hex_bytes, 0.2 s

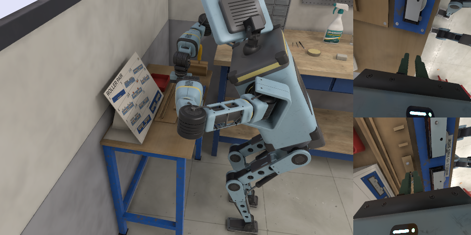R 29 889 1373, -1 100 0, 98 1 -21, 8. L 69 880 1114, 0 100 0, 98 0 -21, 18. Base. Camera 951, 1 61 79, 100 -1 0

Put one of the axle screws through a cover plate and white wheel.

8D59227B0800800800FFF800800800800800800D68800800800
